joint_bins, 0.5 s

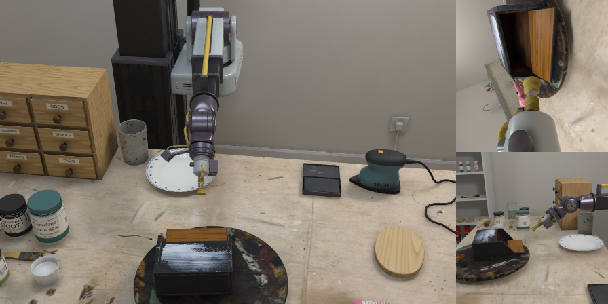R joints 83 89 81 81 0 -31 -101, 146 -801 884, 10 -84 -53, -25 50 -83, 40. Torso joints 495. Camera 351 -1829 1758, -11 81 -58, 99 13 0

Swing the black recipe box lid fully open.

128 133 129 129 128 117 127 255 128
